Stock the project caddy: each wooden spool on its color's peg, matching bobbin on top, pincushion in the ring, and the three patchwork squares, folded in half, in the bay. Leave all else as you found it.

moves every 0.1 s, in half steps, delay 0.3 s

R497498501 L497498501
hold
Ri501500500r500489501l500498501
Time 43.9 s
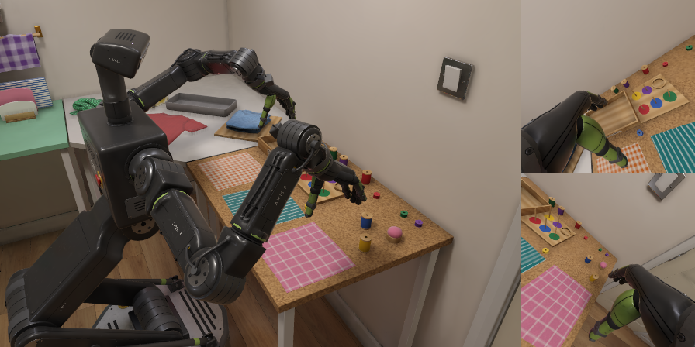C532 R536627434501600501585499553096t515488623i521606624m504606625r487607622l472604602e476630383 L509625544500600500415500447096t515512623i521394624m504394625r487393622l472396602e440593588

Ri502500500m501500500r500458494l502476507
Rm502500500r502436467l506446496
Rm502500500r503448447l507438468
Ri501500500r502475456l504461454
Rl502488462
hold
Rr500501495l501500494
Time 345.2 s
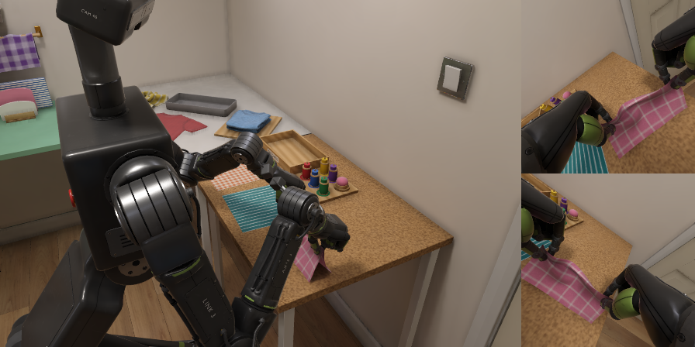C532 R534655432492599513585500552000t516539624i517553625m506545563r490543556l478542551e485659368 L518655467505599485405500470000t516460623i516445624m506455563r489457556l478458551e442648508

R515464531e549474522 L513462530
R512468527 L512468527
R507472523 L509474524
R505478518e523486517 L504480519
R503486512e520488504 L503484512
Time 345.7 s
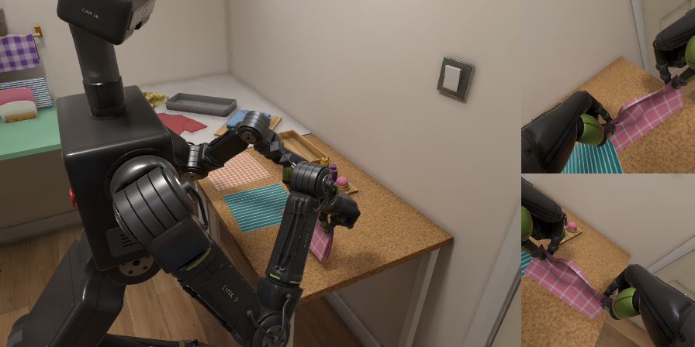C532 R539645439492599513584500554000t516539624i517553625m506545563r490543556l478542551e499653375 L522645474505599485405500468000t516460623i516445624m506455563r489457556l478458551e448643511

R502492505e513492499 L502492505
hold
hold
hold
hold
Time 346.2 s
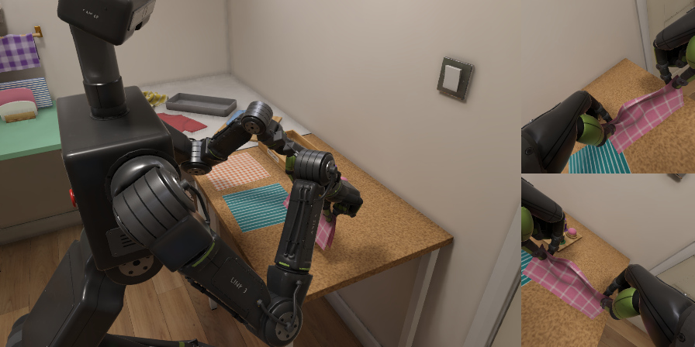C532 R540642442492599513584500554000t516539624i517553625m506545563r490543556l478542551e503651377 L523642477505599485405500468000t516460623i516445624m506455563r489457556l478458551e449641512

hold
hold
hold
hold
hold
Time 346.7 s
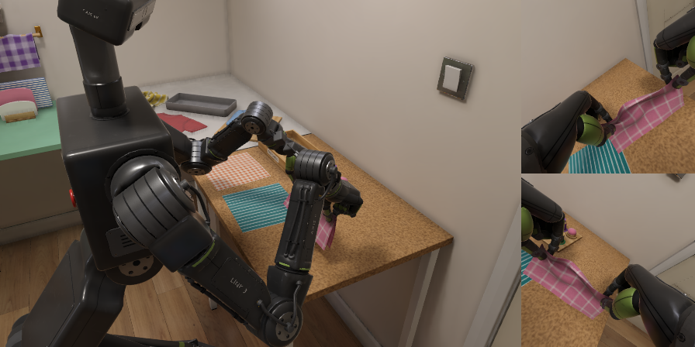C532 R540642442492599513584500554000t516539624i517553625m506545563r490543556l478542551e503651377 L523642477505599485405500468000t516460623i516445624m506455563r489457556l478458551e449641512

hold
hold
hold
hold
hold
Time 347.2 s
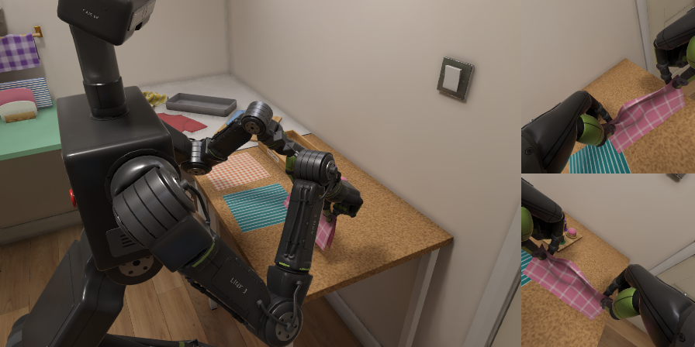C532 R540642442492599513584500554000t516539624i517553625m506545563r490543556l478542551e503651377 L523642477505599485405500468000t516460623i516445624m506455563r489457556l478458551e449641512

hold
hold
hold
hold
hold
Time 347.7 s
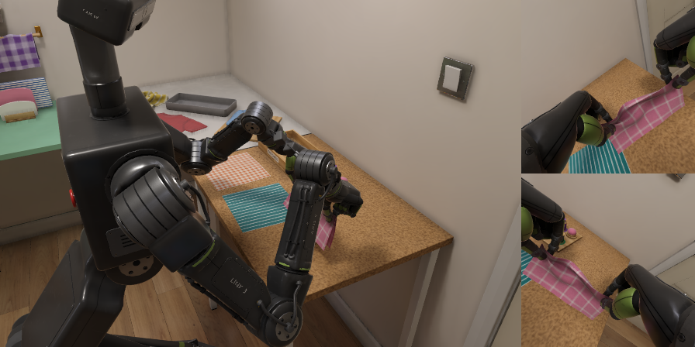C532 R540642442492599513584500554000t516539624i517553625m506545563r490543556l478542551e503651377 L523642477505599485405500468000t516460623i516445624m506455563r489457556l478458551e449641512

hold
hold
hold
hold
hold
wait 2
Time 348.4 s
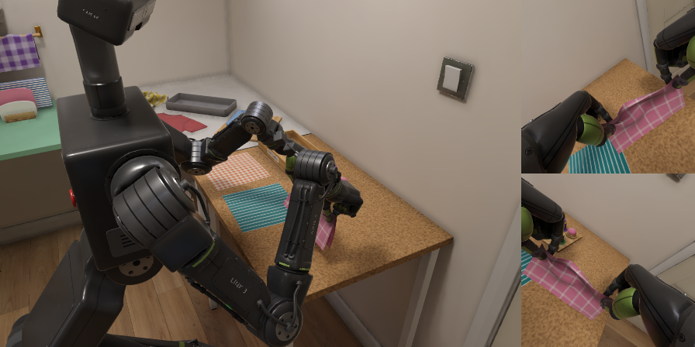C532 R540642442492599513584500554000t516539624i517553625m506545563r490543556l478542551e503651377 L523642477505599485405500468000t516460623i516445624m506455563r489457556l478458551e449641512

hold
hold
hold
hold
hold
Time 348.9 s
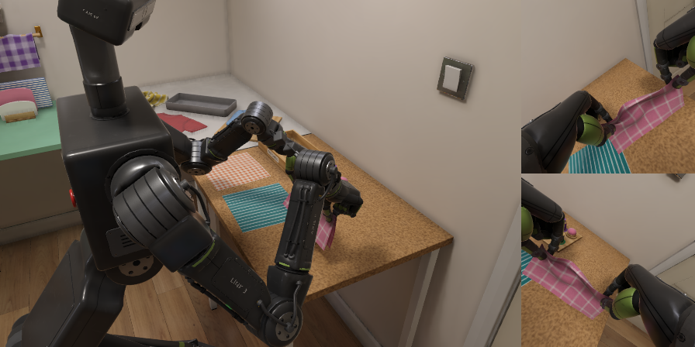C532 R540642442492599513584500554000t516539624i517553625m506545563r490543556l478542551e503651377 L523642477505599485405500468000t516460623i516445624m506455563r489457556l478458551e449641512

hold
hold
hold
hold
hold
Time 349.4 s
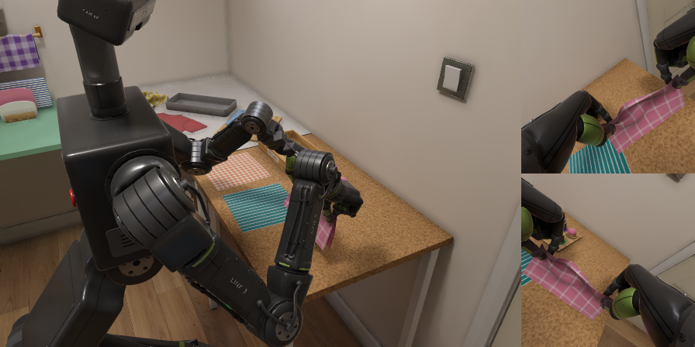C532 R540642442492599513584500554000t516539624i517553625m506545563r490543556l478542551e503651377 L523642477505599485405500468000t516460623i516445624m506455563r489457556l478458551e449641512

hold
hold
hold
hold
hold
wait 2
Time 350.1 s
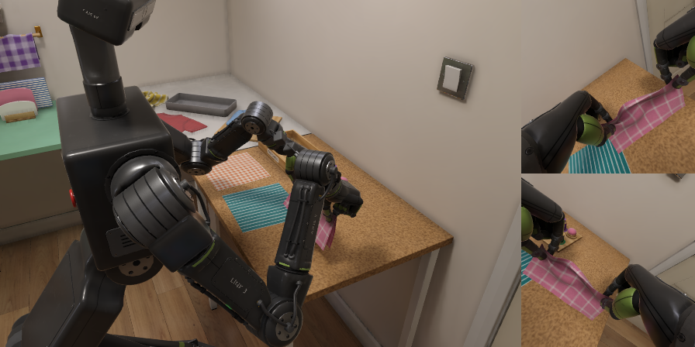C532 R540642442492599513584500554000t516539624i517553625m506545563r490543556l478542551e503651377 L523642477505599485405500468000t516460623i516445624m506455563r489457556l478458551e449641512

hold
hold
hold
B500501500
B501506500
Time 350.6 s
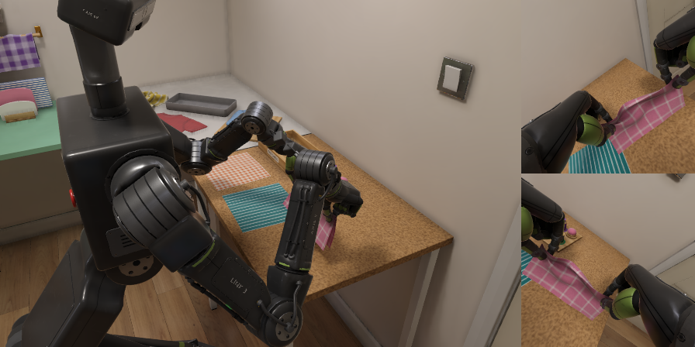C532 R540642442492599513584500554000t516539624i517553625m506545563r490543556l478542551e503651377 L523642477505599485405500468000t516460623i516445624m506455563r489457556l478458551e449641512

R497498501 B502516500
B503527500
B504537500
B506545500
B507552500
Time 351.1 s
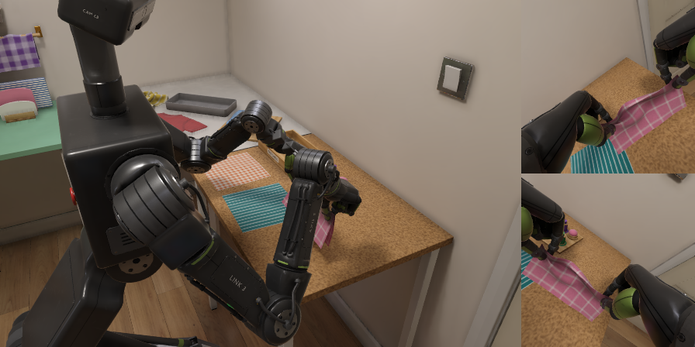C532 R538642447492599513584500554000t516539624i517553625m506545563r490543556l478542551e500651383 L522642482505599486405500468000t516460623i516445624m506455563r489457556l478458551e447641519

L498498499 B507558500
B507562500
B508563500
B508563500
B507561500
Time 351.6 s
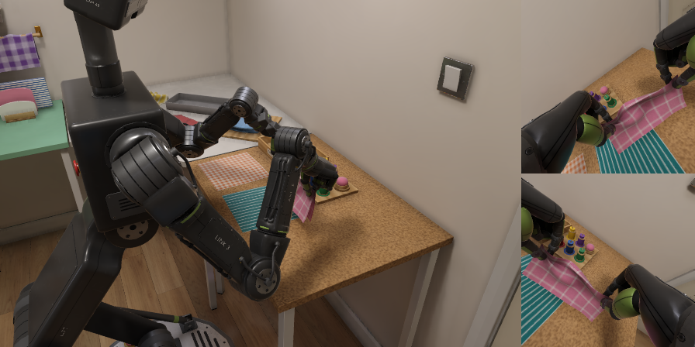C532 R528642476492599513584500554000t516539624i517553625m506545563r490543556l478542551e491651410 L512642511505599486405500468000t516460623i516445624m506455563r489457556l478458551e437641546

B506557500
B506551500
B506544500
B505536500
B503526500
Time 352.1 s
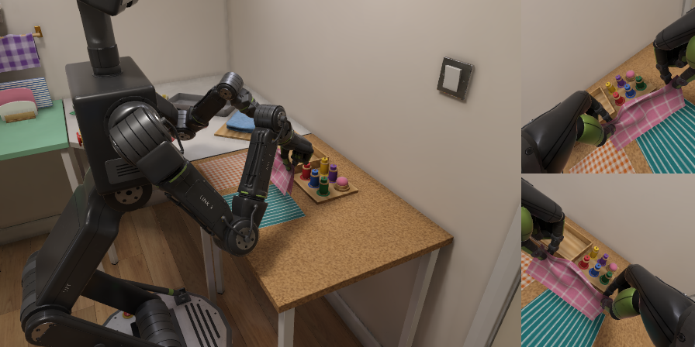C532 R517642507492599513584500554000t516539624i517553625m506545563r490543556l478542551e480651441 L500642542505599485405500468000t516460623i516445624m506455563r489457556l478458551e427641576

B501515500
hold
hold
hold
R499498502
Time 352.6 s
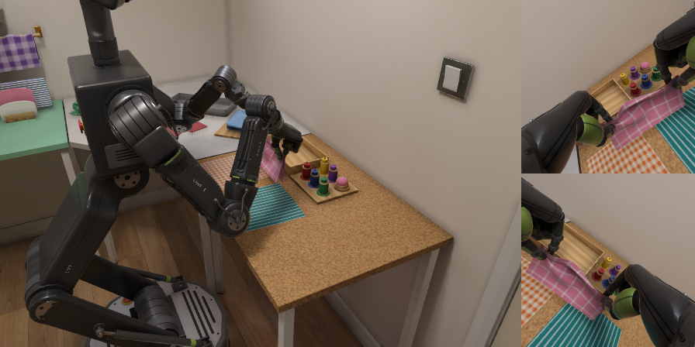C532 R513642518492599513584500554000t516539624i517553625m506545563r490543556l478542551e476651452 L496642553505599485405500468000t516460623i516445624m506455563r489457556l478458551e423641588

hold
hold
hold
hold
hold
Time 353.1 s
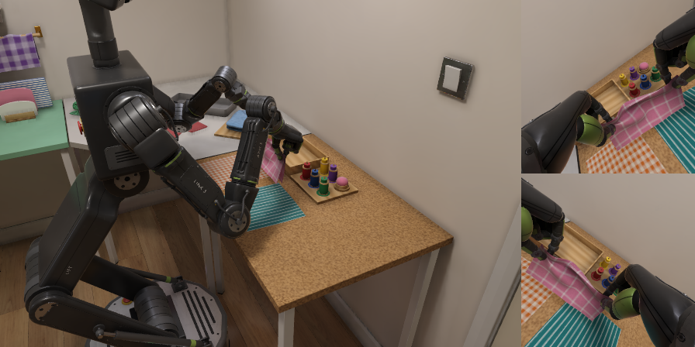C532 R514642518492599513584500554000t516539624i517553625m506545563r490543556l478542551e476651452 L497642553505599485405500468000t516460623i516445624m506455563r489457556l478458551e423641588

hold
hold
hold
hold
hold
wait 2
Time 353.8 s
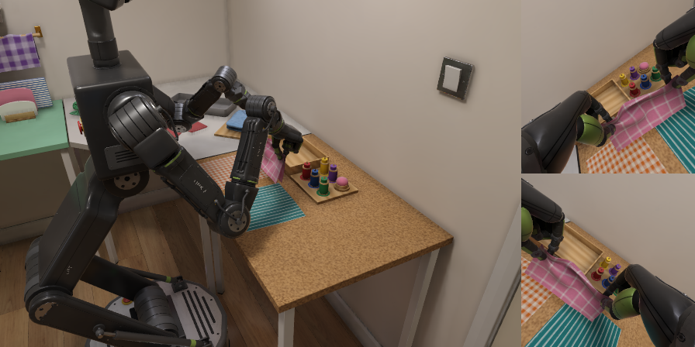C532 R514642518492599513584500554000t516539624i517553625m506545563r490543556l478542551e476651452 L497642553505599485405500468000t516460623i516445624m506455563r489457556l478458551e423641588

hold
hold
hold
hold
hold
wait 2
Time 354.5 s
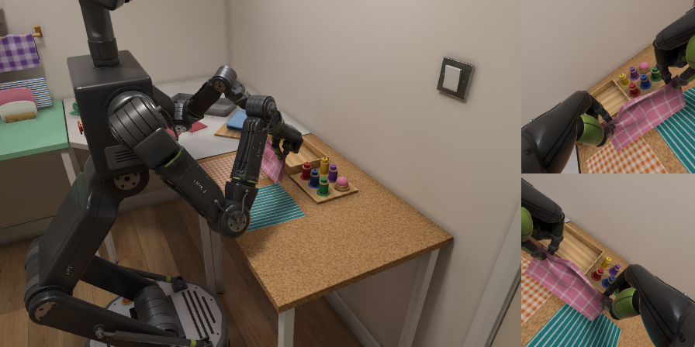C532 R514642518492599513584500554000t516539624i517553625m506545563r490543556l478542551e476651452 L497642553505599485405500468000t516460623i516445624m506455563r489457556l478458551e423641588

hold
hold
hold
hold
hold
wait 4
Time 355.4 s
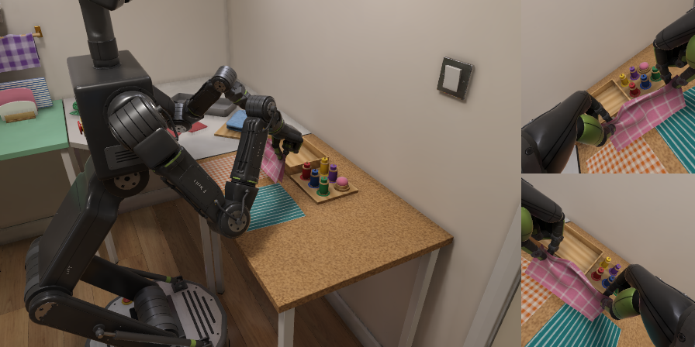C532 R514642518492599513584500554000t516539624i517553625m506545563r490543556l478542551e476651452 L497642553505599485405500468000t516460623i516445624m506455563r489457556l478458551e423641588

hold
hold
hold
hold
hold
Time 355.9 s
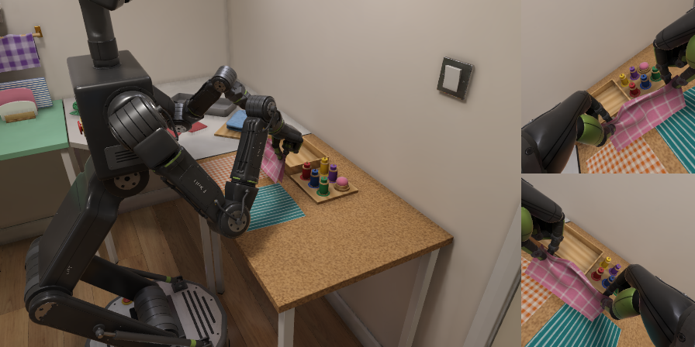C532 R514642518492599513584500554000t516539624i517553625m506545563r490543556l478542551e476651452 L497642553505599485405500468000t516460623i516445624m506455563r489457556l478458551e423641588

hold
hold
hold
hold
hold
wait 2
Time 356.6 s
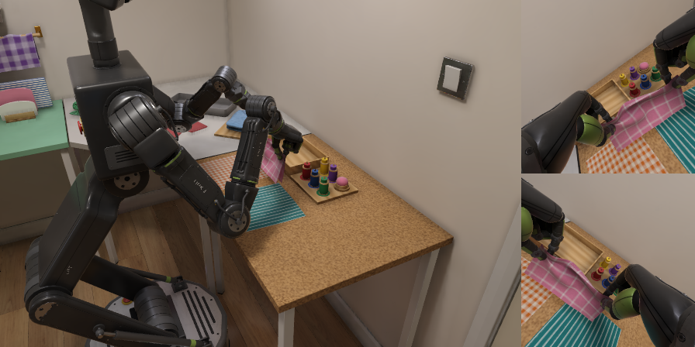C532 R514642518492599513584500554000t516539624i517553625m506545563r490543556l478542551e476651452 L497642553505599485405500468000t516460623i516445624m506455563r489457556l478458551e423641588

hold
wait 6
R498498505 L498498505
R496500509 L496500509
R493500515 L493502515
R493502521e510494502 L493502521
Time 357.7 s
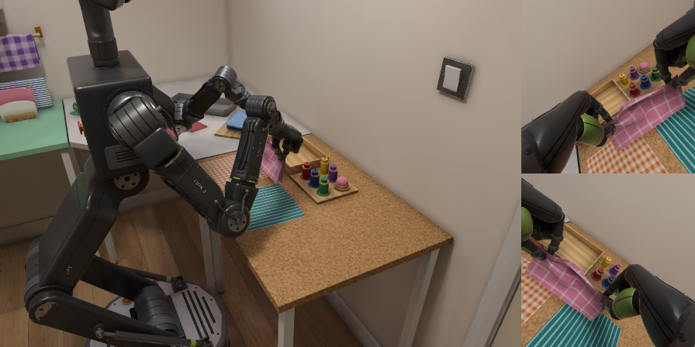C532 R514642518492599513584500554000t516539624i517553625m506545563r490543556l478542551e476651452 L497642553505599485405500468000t516460623i516445624m506455563r489457556l478458551e422641588

R490502526e517488497 L490502526
R491502529e514490504 L490502528
R492502534e513490510 L489504535
R489504539e515488511 L488506541
R487504544e512488518 L486506546
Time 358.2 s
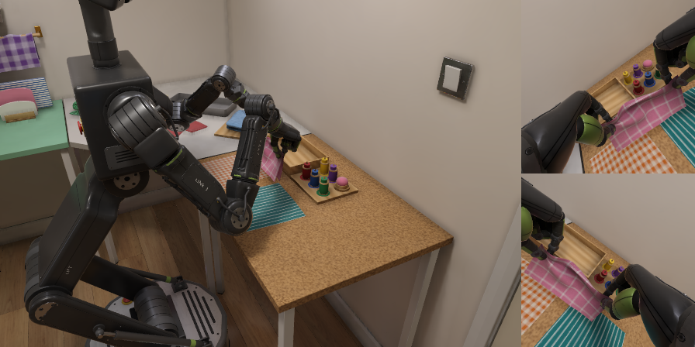C532 R512643523492599513584500554000t516539624i517553625m506545563r490543556l478542551e479649454 L495643558505599485405500468000t516460623i516445624m506455563r489457556l478458551e418641591

R485506548e512488523 L487506549
R484506550e517484521 L486506551
R487506549e520482520 L486506551
R488506547e520480520 L487506549
R490508546e521478518 L490508548
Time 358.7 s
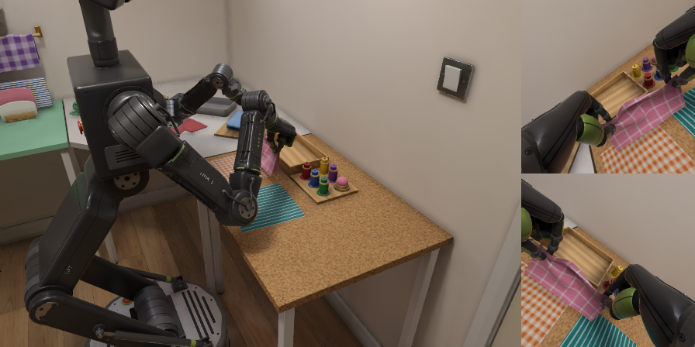C532 R509645535492599513584500554000t516539624i517553625m506545563r490543556l478542551e483645459 L492645570505599486405500468000t516460623i516445624m506455563r489457556l478458551e409641598

R500510544e519476515 L498512543499500502500
R510514537e521476512 L510516537
R522520529501500503500e521476507 L521518531499500502500
R532524525500500504500e516482509 L532522525499500502500
R538524523500500504500 L537524521498500504500
